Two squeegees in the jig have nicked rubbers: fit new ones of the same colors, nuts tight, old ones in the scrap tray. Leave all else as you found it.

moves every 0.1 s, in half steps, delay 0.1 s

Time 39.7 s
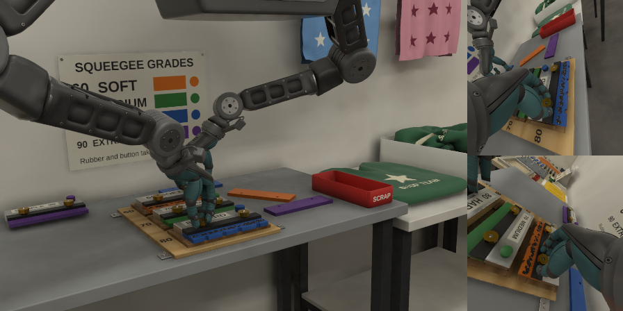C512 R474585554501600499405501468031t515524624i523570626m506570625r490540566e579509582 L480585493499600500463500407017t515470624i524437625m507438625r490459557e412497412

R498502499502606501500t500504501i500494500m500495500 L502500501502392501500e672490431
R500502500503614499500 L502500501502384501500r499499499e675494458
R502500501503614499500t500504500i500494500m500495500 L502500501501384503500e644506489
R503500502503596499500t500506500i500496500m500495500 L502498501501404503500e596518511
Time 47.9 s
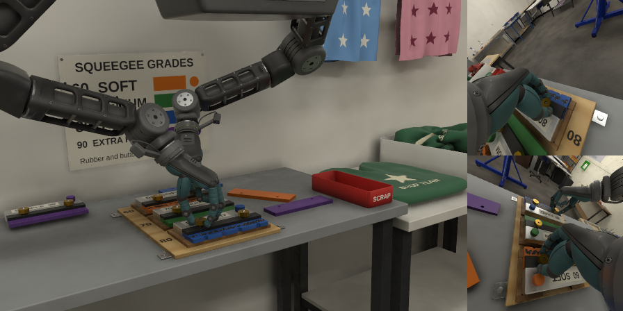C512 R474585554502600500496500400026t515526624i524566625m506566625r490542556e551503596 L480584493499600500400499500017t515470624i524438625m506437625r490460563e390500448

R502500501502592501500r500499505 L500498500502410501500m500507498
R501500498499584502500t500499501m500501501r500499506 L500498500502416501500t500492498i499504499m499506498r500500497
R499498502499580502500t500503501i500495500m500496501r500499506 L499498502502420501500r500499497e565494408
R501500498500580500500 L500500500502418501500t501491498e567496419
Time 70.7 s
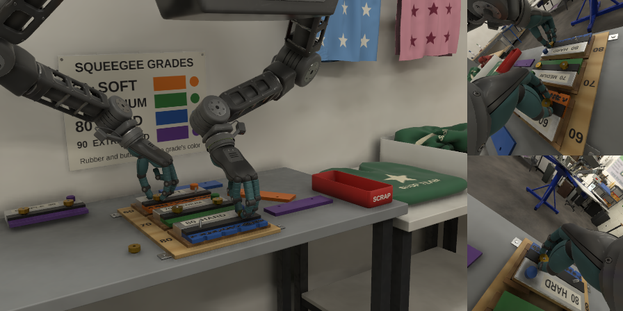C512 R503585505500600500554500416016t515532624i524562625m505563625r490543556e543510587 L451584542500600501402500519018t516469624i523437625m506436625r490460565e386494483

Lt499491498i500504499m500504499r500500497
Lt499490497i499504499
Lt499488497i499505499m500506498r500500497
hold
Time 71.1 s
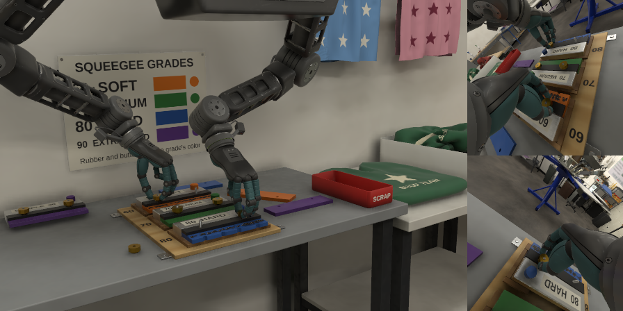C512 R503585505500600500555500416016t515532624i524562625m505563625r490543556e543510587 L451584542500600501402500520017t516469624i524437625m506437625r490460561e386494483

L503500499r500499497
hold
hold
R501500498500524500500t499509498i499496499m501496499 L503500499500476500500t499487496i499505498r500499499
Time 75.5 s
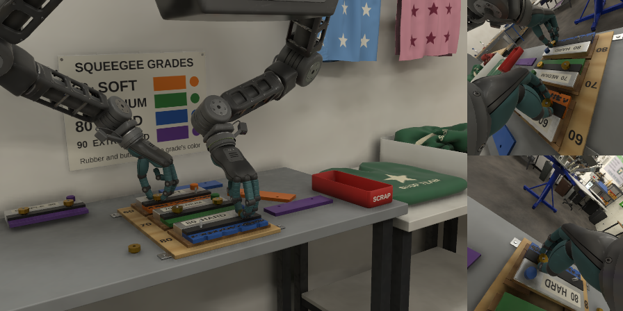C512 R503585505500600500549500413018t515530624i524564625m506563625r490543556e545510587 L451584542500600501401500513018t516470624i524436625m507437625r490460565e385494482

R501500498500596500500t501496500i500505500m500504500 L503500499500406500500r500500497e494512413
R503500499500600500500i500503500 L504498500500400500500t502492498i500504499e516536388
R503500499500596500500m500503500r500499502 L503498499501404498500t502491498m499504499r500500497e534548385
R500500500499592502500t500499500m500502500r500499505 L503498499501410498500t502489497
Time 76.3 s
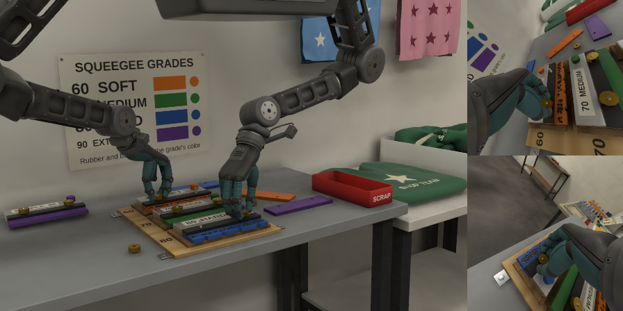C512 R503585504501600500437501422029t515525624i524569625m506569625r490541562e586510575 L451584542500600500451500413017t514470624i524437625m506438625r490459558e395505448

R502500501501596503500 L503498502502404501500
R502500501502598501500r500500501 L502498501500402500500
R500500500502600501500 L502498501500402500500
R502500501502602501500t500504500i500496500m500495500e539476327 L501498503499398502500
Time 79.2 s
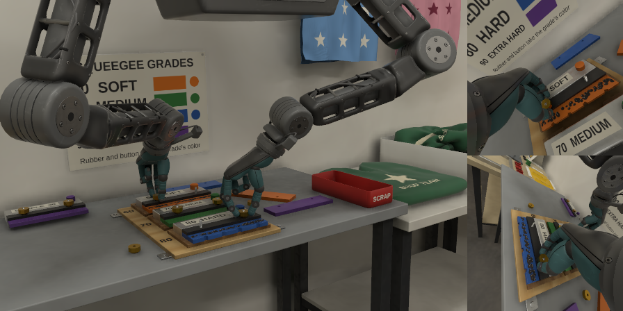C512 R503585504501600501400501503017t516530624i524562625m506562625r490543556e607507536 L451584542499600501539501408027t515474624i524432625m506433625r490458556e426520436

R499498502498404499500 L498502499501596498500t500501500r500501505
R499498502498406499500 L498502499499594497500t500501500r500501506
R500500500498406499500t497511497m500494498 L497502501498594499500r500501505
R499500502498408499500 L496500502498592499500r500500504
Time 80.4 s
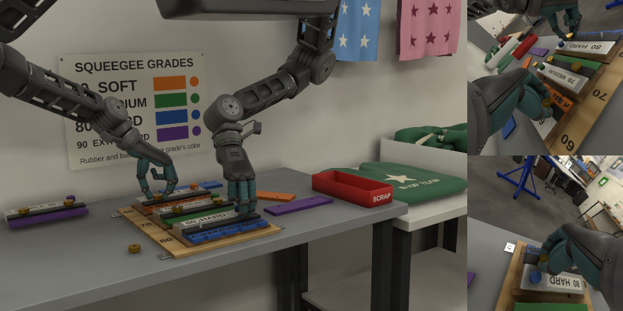C512 R503585505500600501532501405017t516531624i524562625m506563626r490543556e551510588 L451584542500600501400500495020t515471624i524435625m506436625r490460566e384493478

R500500500501506498500t500499500i500499500m500499500 L499500502500492500500t500492498i499501499m500501499r500500498
R501500498501554498500t500498500i500502500m500502500 L500502500500444500500t500489497i499502499m500501499r500500497
R501500498500586500500t500496500i500504500m500504500 L503502499500414500500t500495499i500501500m500501500r500500497
R500500500500598500500t500495500i500506500m500506499r500499502 L504500500500402500500t501495499i500502500m500503499r500500497e505526398
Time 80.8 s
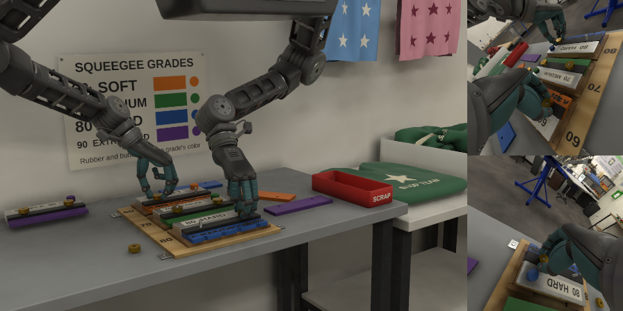C512 R503585505500600500535500406020t515529624i524563625m506564626r490543556e549510588 L451584542500600501400500498018t514470624i523437625m506436625r490460564e384493479

R503500499500596500500t500496500i500506500r500499505 L504500500501402498500t502494499r500500497e527548381
R504500498500592500500i500503500m500502500r500498506 L504500498501406498500t502492498i499504499r500500497e542552388
R503500499500590500500r500499506 L503500499500410500500t503491497m500502499r500499497
R501500498502592501500r500499505 L503500499500410500500t504491498r500499497
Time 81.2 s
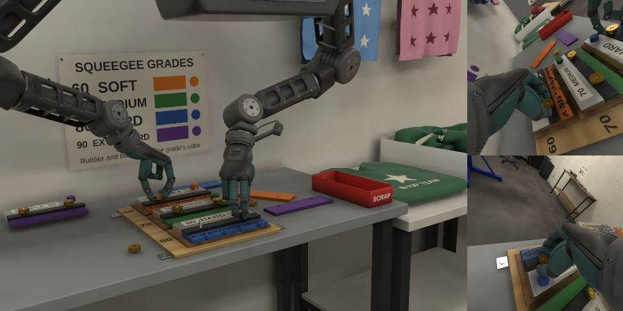C512 R503585505501600500470500405030t515525624i524570625m506570625r490541561e572510584 L451584542500600501422500437017t513470624i524437625m506438624r490460560e388500459

R503502499502594501500 L504500500500406500500t504489498i499505499m500503500
R504502498502594501500 L504500500502404501500r500499498
R503500499502594501500 L504500500502404501500m500503499
R503500499502596501500 L503500502502402501500t505489497r500499499
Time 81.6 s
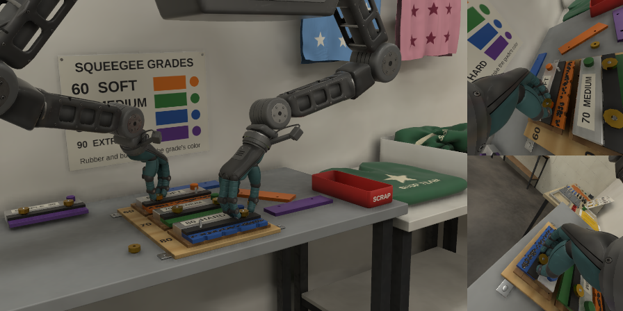C512 R503585505501600500419501442031t515524624i524570625m506570626r490540566e593510568 L450584542500600500475500403016t513470624i523438625m506439624r490459557e403510442

R503500499502598501500 L503500502500402500500r500499499
R503502499502598501500t500502500i500498500m500497500 L503500502500400500500
R500502500503606499500t500505500i500495500m500494500 L503500502499394502500
R502502501503614499500m500494500e500470311 L503500502499384502500e670532528
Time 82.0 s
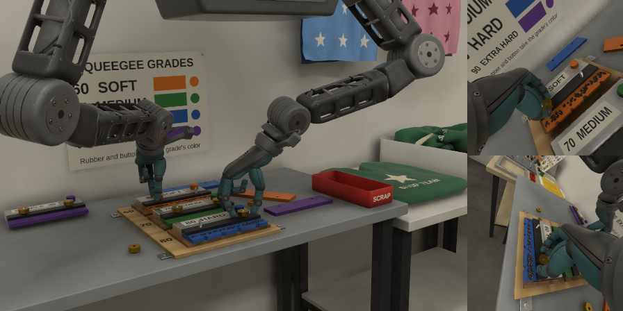C512 R503585504501600499400501504030t515525624i524569625m506569626r490540566e607508538 L450584542501600501540501408016t513470624i523438625m507439624r490457556e430520433

R503500499503606499500t500504500i500495500m500494500 L504500500499394502500e628524547
R502500501503582499500t500504500i500496500m500499499 L503500502499416502500t505490498e566518554
R499500502503534499500i499500500 L502500504499466502500t502496499i500502499m500501499e502510532
R500500500503484499500t500503499i499498499m500497499 L502500504499518502500t500501500i500499500m500499500
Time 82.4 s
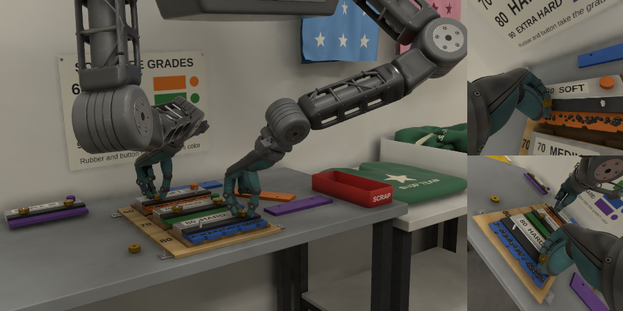C512 R503585504500600499425501566019t515529624i524564626m506563626r490540566e605503508 L450584541500600501589500455016t513469624i523437625m507439624r490457555e454525440

R499500502500434500500t502507498i499496499m500494499r500500498 L502500504500568500500t500503500i500498500m500498500
R499500502500400500500t501510497i499493498m500493498r500500497e524524643 L502500504498600499500t500505500i500496500m500496500e372476465
R499500502500388500500r500500497 L502502501500610500500t501505500i500495500m500494500r500501503
R499500502500392500500t500511497r500500497 L500500500500606500500m500494500r500502506
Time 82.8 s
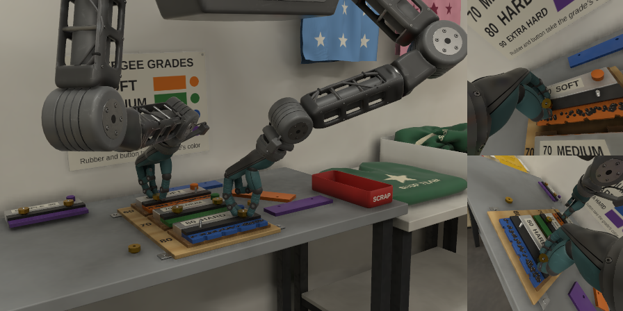C512 R503585504501600500412501547018t516530624i524564625m506562625r490540565e608505520 L450584542500600501576501435021t513472624i524435625m507436624r490457555e439524436

R500498500498400499500r500500497 L499502497500600500500t502501500m500497501r500503507e360452511
R500500500498404499500r500500497 L497500501500598500500r500501506
R500500500498404499500 L497500501498596499500r500500504
R500500500498406499500t499511497r500501497 L500500500498594499500r500500503
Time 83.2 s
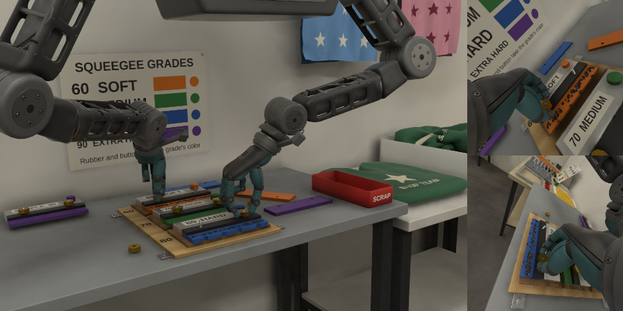C512 R503585505501600501405501468017t516530624i523563625m507561625r490540560e602509553 L451584542499600502505502400030t514476624i524431625m507431625r490460563e412515438

R500500500498406499500 L498502499498594499500
R500500500498408499500 L498502499498592499500
R500498500498410499500r500501499 L495500501498588499500
R500498500498412499500 L496500502498586499500
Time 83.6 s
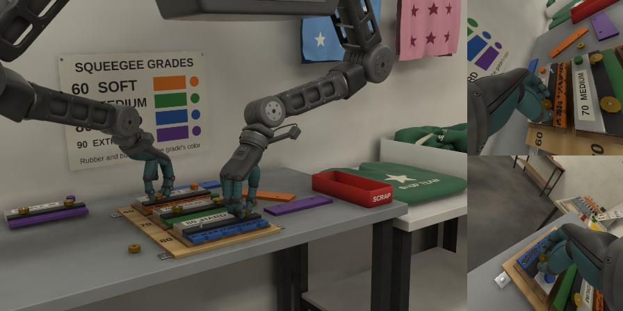C512 R503585505500600501443501418017t516530624i523563625m507561625r490541557e585510576 L451584542499600501443501417030t515476624i524431625m507431625r490460566e392503452

R498500499499412497500 L497500501498588499500t500496500i500505500m500505500
R498500499499406497500r499501499 L500502500498594499500
R498498499499400497500 L502502501498600499500t500496500i500505500m500505500
R498498499499408497500 L503500502498592499500t500497500i500505500m500504500e511496583
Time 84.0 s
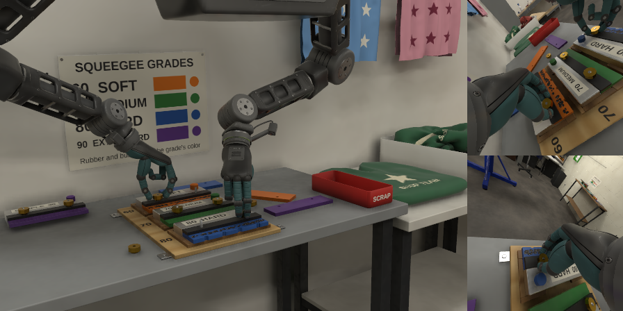C512 R503585505500600501501501400017t516530624i523563625m507562625r490542556e563510587 L451584542499600501407500464023t515473624i524434625m507435625r490460566e383494470

R498498499499422497500 L502498501498578499500t500497500i500501500m499500500
R500500500501448498500 L500498500500552500500t500499500i500501500m500501500
R500500500500474500500 Lt500495499i500502499m500503499r500500499
L502500501500506500500t500491497i499505498m500505498r500500497
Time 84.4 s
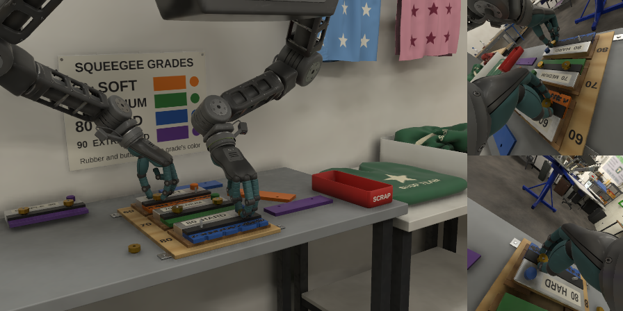C512 R503585505500600500552500415017t515531624i523564625m507562625r489543556e543510587 L451584542500600501401500517020t516471624i524436626m506436625r490460566e386494483

Lt500493498i499504499m500503499
Lt500493498m500504498r500500497
R500498500500506500500t499507498i500496499m500496499 L502500501500494500500m500504499r500500497
R500498500500526500500t500502500i500499500m500499500 L502500501500474500500t499493498r500500497
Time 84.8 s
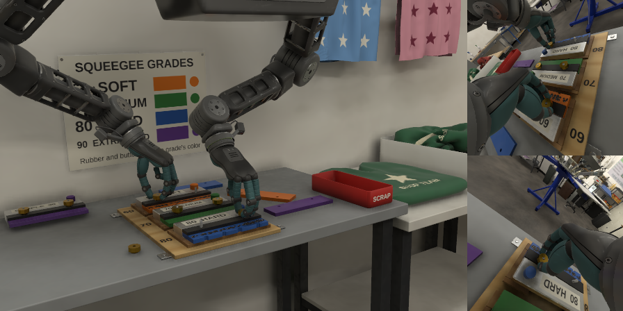C512 R503585505500600500555500416017t515531624i523563625m507562625r489543556e543510587 L451584542500600501402500520018t516471624i523438625m506437625r490460563e386494484

R500500500500552500500t500499500i500501500m500501500 L502500501500450500500r500500497
R501500498500580500500t500497500i499503500m500503500 L500500500500420500500
R503500499500598500500t500495500i500506500m500506500 L502500501500402500500r500499498e498514406
R503500499500602500500t501495500m500506500r500498505 L503500502501398498500e521538384
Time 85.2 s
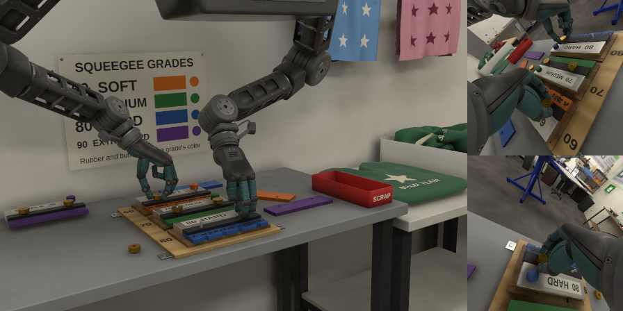C512 R503585505500600500525500403021t515528624i524565625m507563626r489543556e553510588 L451584542500600501401500488018t515471624i523438625m506437625r490460559e384494476

R503500499500596500500t500497500i500502500r501497506 L502500501501404498500e538548387
R500502500500590500500t500499500r501498507 L500500500500410500500t501490498r500499499
R502500501500590500500r500500505 L502500501500410500500t502489497i500503499m500504498
R500500500502594501500r500500504 L502500501500406500500t502488497m499505498r500499499
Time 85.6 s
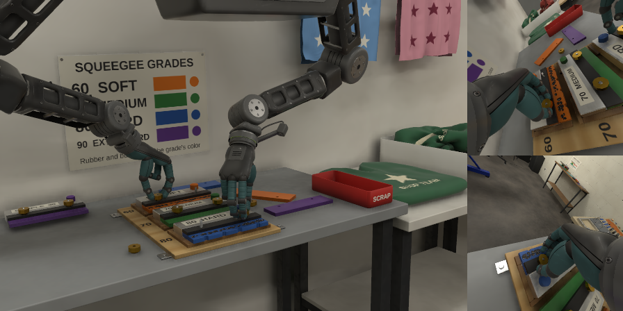C512 R503585505501600500467500406030t515524624i524569625m507569626r490540561e576510582 L451584542500600501424501435018t514471624i523439625m506438625r490459558e390502455

R503500499502596501500 L502500501500404500500r500499499
R503500499502596501500 L502500501500404500500
R500500500502594501500 L501500503501404503500
R500500500502596501500 L500500500501402503500
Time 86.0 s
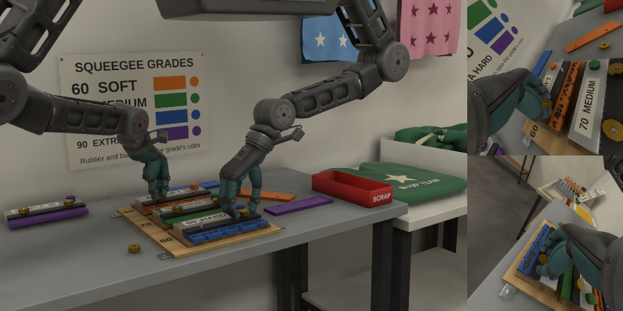C512 R503585505502600499413501451031t515524624i523569625m507569626r490540566e597510563 L451584542501600501486501401017t514471624i524439625m506438625r490457556e407512439

R500500500502598501500 L500500500499400502500
R501500498502604501500t500505500i500495500m500494500e534476324 L500500500499396502500
R501500498503614499500 L502500501499388502500e666534523
R500500500504610500500t500505500i500495500m500494500e486472330 L502500501499390502500e640524542
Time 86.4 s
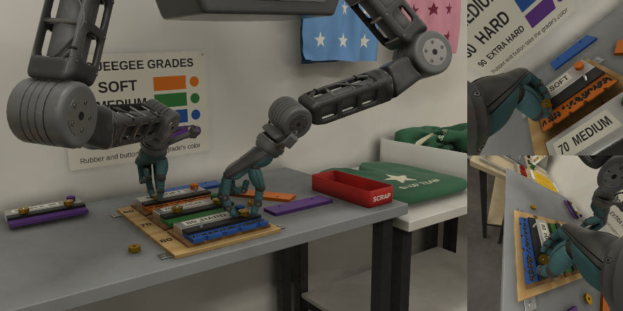C512 R503585504501600498401501516028t515525624i523568625m507568626r490540566e608507532 L450584542501600501552501414017t514470624i524439625m506438625r490457556e437522433

R500500500504592500500t500505500i500496500m500496500 L500500500497410501500e582518554
R499500502503550499500t500501500i500499500m499498499 L502500501497450501500t501494499i500502500m500503499e510512541
R500500500500498500500t500504498i500498499m499496498r500500499 L500500500499502502500t500499500i500501500m500501500e453504512
R498500499500448500500t501509497i499496498m499494497r500500497 L500502500500552500500t500502500i500498500m500498500e414492481
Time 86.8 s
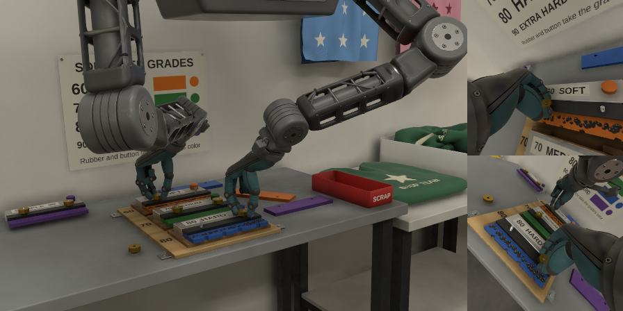C512 R503585504501600499428501569020t515529625i524563626m507564626r490540566e604503506 L450584542500600501591500459017t514470624i524438625m506437625r490457556e454526441

R498500499502408501500t501511497 L502502501500592500500t500504500i500496500m500496500
R497498501500390500500r500500497e514528663 L500500500500612500500t499504500i500495500m500495500
R498498503500388500500t500509498r500500497 L500498500500614500500i500496500m500496500
R498498503499394502500i500496499m500494498 L499498502500608500500t500501500i500497500m500497500r500502505e354450510
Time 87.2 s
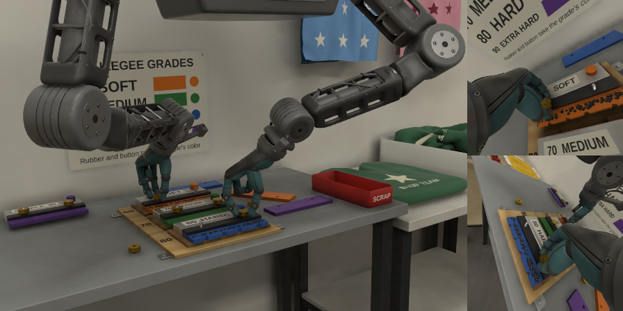C512 R503585504501600500403501524017t516530624i523562625m506563625r490540563e608506527 L451584542499600501559501419025t515474624i524435625m506433626r490457556e433522436

R497498501499400502500t499510497r500500497 L502500501499602497500r500502506
R497498501498404499500 L500500500499598497500i500499500r500502506
R497500501498404499500t498510497r500501497 L500500500499596497500m501500500r500501505
R499498502498406499500 L500500500501594498500
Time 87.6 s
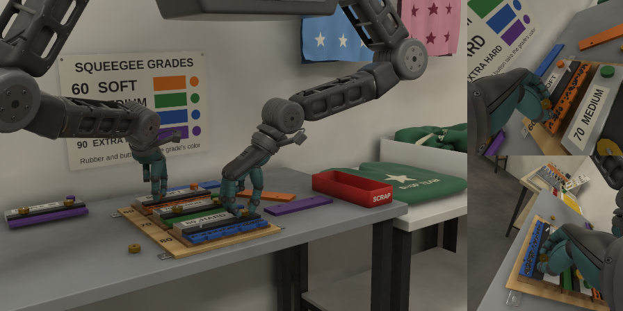C512 R503585504500600501407500463017t517530624i524562625m506562625r490540559e599510558 L451584542499600501500501400029t514475624i524432625m506431626r490459561e407512440

R499498502498408499500 L499498502501594498500
R498500499498410499500r500501499 L498498499500590500500
R497500501498412499500 L496498502500588500500r500500501
R498498499498412499500 L499500502498588499500t501497500i499504500m500504500
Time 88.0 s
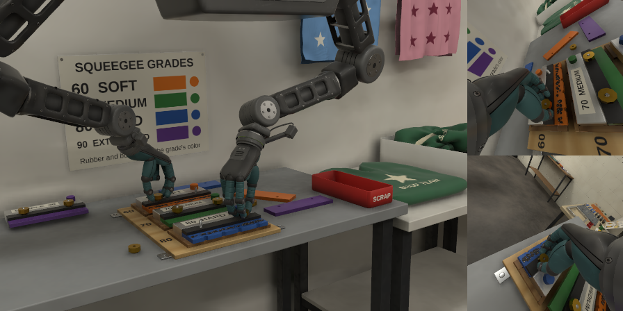C512 R503585505500600501454501411017t516531624i524562625m506563625r490541557e580510580 L451584542499600501434500425029t514475624i524431625m507431626r490460565e388500456

R498498499499408497500t498509497r500501499 L501500503499590497500t501496500i499505500m500506500
R498500499499404497500 L502498501499596497500t500496500i500505500m500506500
R498500499498406499500 L503498499498594499500t500496500i500504500m500505500
R500498500500420500500 L503498502498582499500i500503500m500501499e515498572
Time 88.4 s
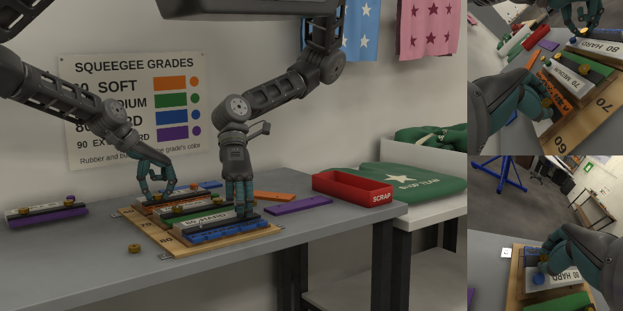C512 R503585505500600500514500401017t516530624i524562625m506563625r490543556e557510588 L451584542499600501403500477021t515472624i524436625m507436626r490460566e383493474

R500498500501448498500t498506499i500498500m500497499 L502498501498550499500i500502499m500502498
R498498499501498498500t500501500i500499500m500499500 L500500500500502500500t500493498i499503499m500503499r500499498
R498500499500544500500t500498500i500502500m500501500 L500502500500454500500t501489497i499506498m499505498r500500497
R501500498500582500500t500496500i500504500m500503500 L501500498500418500500r500500497
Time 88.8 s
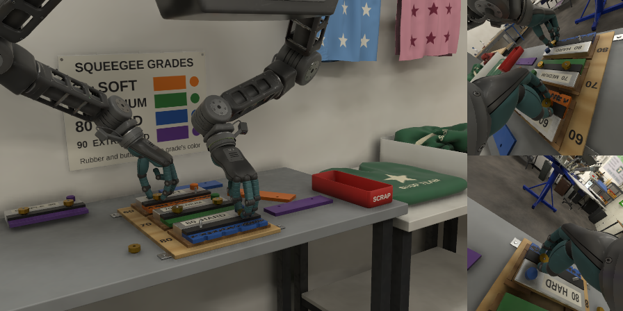C512 R503585505500600500547500412018t515530624i524563625m506564626r490543556e545510588 L451584542500600501401500512019t515471624i524437625m507438625r490460566e385493483

R501500498500598500500t501496500i500504500m500504500 L503500499500402500500t502489497i499507498m500506498r500500497e498518403
R501500498500598500500m500503500 L504498500501402498500r500500497e521542384
R501500498500592500500t500499500 L503500499501406498500m500505499r500500497e538550387
R500500500500590500500t499499500i500502500m500502499r500498505 L500500500500410500500i499505499r500500497
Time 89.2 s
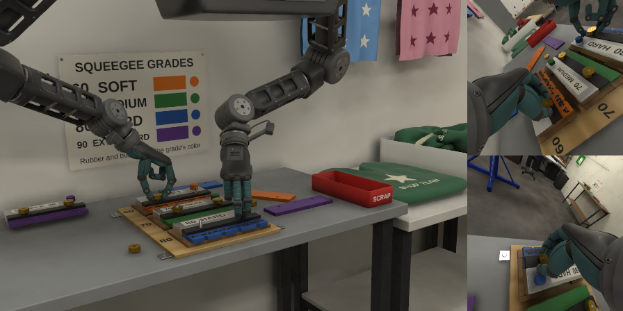C512 R503585505501600500488500401026t516526624i524567625m506568626r490543556e566510587 L451584542500600500412500453016t514470624i524438625m506439625r490460561e385497465

R502500501499590502500r500499505 L502500501502410501500
R503500499501590503500r500499506 L503500499502410501500t503489497r500499497
R502500497502592501500t500499500i500501500r500499505 L503498499502406501500
R501500498502594501500r500499505 L502498501500404500500
